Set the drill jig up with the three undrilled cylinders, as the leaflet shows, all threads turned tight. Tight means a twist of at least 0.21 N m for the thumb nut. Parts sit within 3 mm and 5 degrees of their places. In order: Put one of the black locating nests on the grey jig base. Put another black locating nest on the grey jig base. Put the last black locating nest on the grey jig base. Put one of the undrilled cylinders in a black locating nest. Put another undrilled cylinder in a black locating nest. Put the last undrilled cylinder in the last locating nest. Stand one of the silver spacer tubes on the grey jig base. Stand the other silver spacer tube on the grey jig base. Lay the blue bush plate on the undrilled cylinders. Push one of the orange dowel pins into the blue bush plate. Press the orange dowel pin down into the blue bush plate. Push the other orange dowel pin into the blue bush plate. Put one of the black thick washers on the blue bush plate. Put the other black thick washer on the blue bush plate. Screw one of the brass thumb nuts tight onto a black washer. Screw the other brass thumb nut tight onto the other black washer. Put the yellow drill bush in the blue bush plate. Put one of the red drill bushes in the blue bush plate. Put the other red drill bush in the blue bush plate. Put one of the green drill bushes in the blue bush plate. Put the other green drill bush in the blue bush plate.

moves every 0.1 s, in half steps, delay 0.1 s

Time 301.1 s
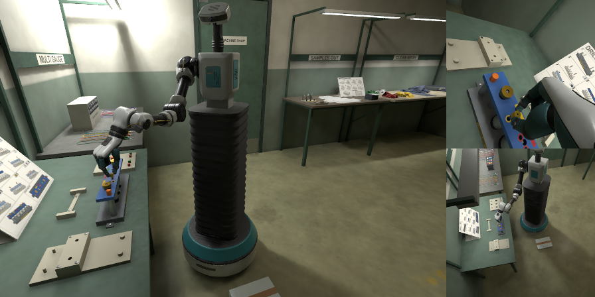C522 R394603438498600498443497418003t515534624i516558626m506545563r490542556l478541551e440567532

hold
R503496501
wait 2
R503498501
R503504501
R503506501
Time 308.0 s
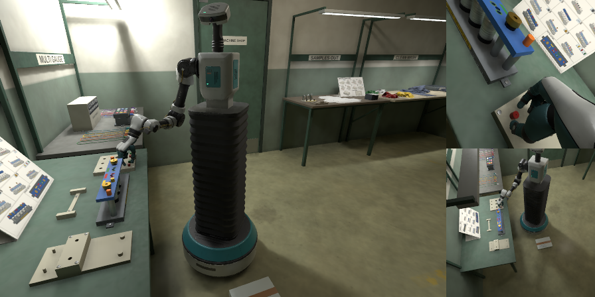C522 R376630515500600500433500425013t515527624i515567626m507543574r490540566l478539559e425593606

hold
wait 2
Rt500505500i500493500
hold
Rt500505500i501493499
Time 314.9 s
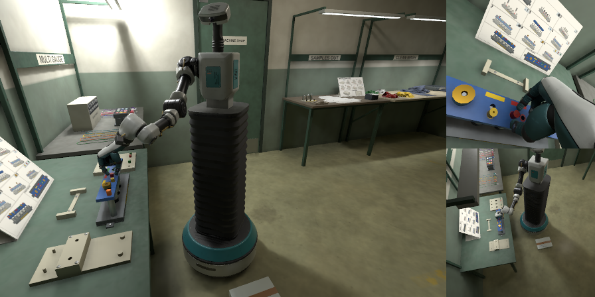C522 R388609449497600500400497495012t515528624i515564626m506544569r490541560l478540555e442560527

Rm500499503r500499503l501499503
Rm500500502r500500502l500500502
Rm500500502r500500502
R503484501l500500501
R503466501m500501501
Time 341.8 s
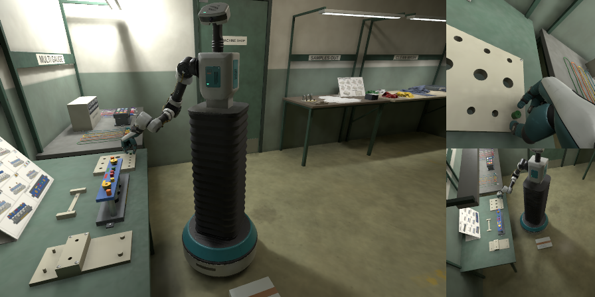C522 R364631554500600500400500508014t515526624i515567625m507544574r490540566l479539560e416582628

Rt500504500i500496500
Rt500504500i500496500
Ri500496500
Rt500504500i501496500
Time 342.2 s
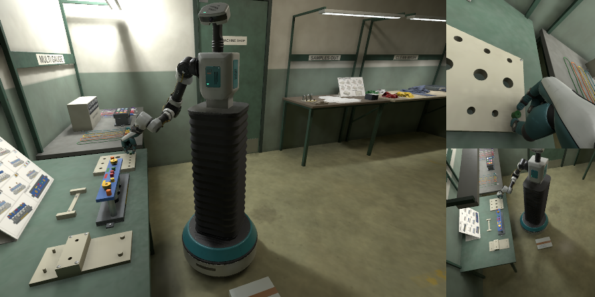C522 R364631554500600500400500508008t515531624i515563625m507544574r490540566l479539560e416582628

Rt500504500i501496500
Rt500499500i500499500
Rt500503499i500496499m500500499l500500499
Rt501508497i501492497m500500497r500500497l500500497
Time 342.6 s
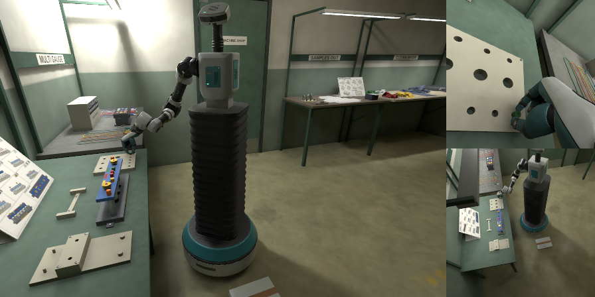C522 R364631554500600500400500508003t515533625i516560626m507544574r490540566l479539560e416582628

Rl501500497
Rt500509498i501492498m500500497r500500497
R502486499m500500497r500500497l501501497
R502466499m500500497
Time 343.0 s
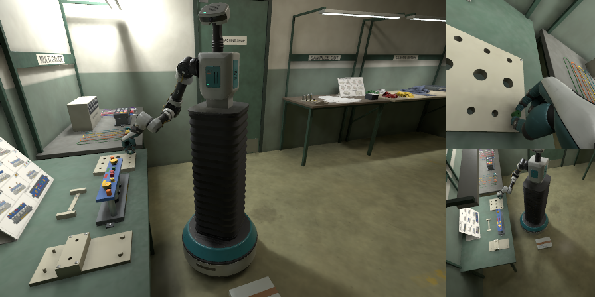C522 R364631554500600500400500508002t515534624i516559625m507544571r490540563l479539557e416582628

R505450484498496501500t501508498m500500497r500500497l500500498
R510442457498488501500m500500497r500501497l500500498
R518442427500480500500
R520448405501476502500m500500497r500501498l500501498
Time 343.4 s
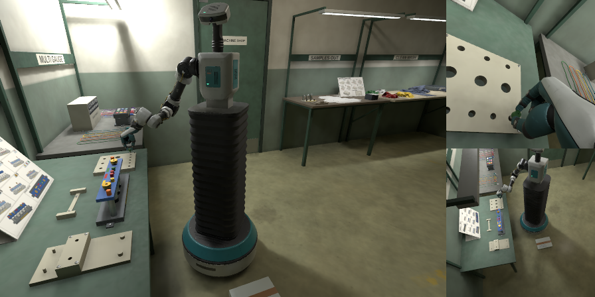C522 R364624552500600500400500506002t515535624i516559626m507544568r490540560l479540554e412581627

R523454393501474502500
R524458390500474500500m500500497r500501498
R524458390500472500500
R524458390498472501500m500501498r499501499l500501499
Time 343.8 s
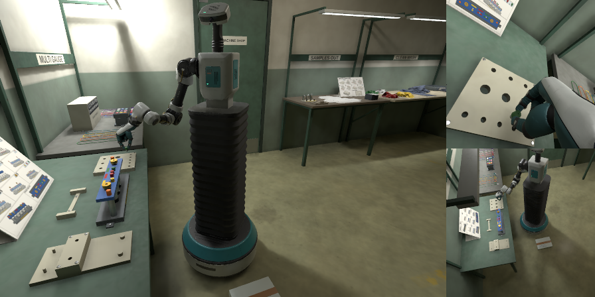C522 R368614532499600500401499488002t515535624i516559626m507544564r490541557l479541552e421591606

R523458393499472503500
R524458395499474503500
R526458394499474503500r500501499
R526458394498474501500
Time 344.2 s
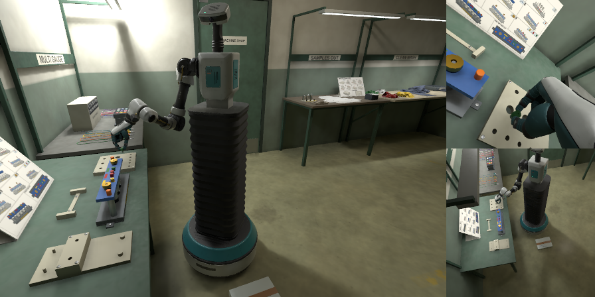C522 R373606510499600499405499469002t515535624i516559626m507545563r490542556l478542551e429594582

R525456392498472501500
R523456393500472500500
R524460395500472500500
R526464394498474501500
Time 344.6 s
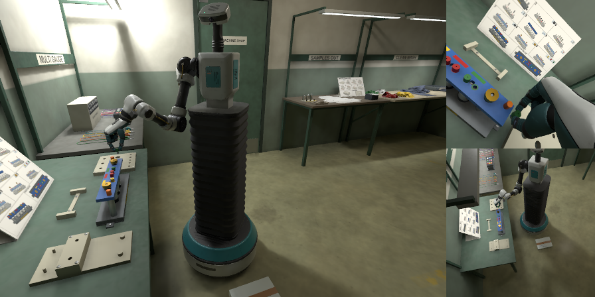C522 R377598489499600499412498452002t515535624i516559626m507545563r490543556l478542551e434589562

R526484403498474501500
R520514423499478503500
R514538451498484501500
R507546479498492501500
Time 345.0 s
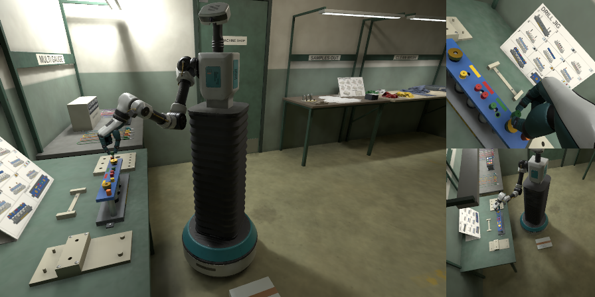C522 R381596470498600499422498438002t515535624i516559626m507545563r490543556l478542551e437582548

R504536498
R502520504
hold
hold
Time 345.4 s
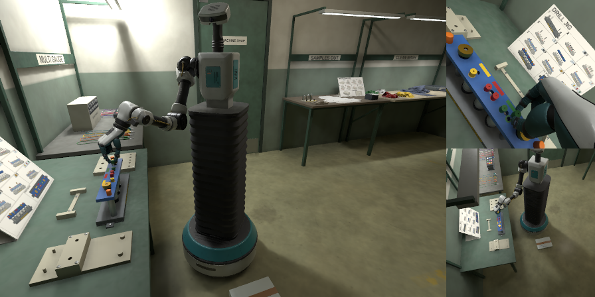C522 R382603467498600499424498435002t515535624i516559626m507545563r490543556l478542551e438583549

hold
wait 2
R504494505
hold
hold
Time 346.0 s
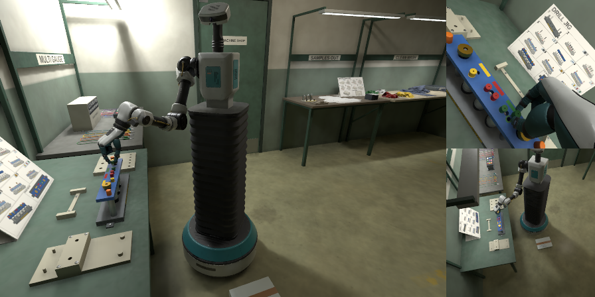C522 R382603467498600498424497435002t515535624i516559626m507545563r490543556l478542551e437583550

hold
hold
R501502502
R502506504
R502508504
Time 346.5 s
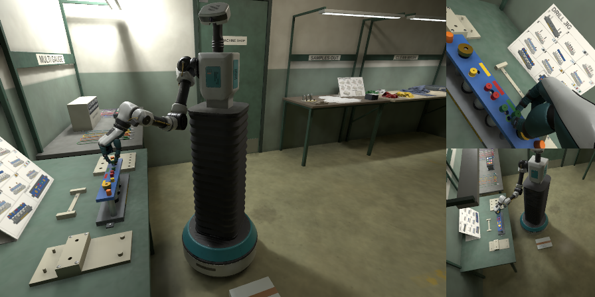C522 R382604467498600498424497435002t515535624i516559626m507545563r490543556l478542551e438583550

R504508503
R503508501
R503508501
R503508501
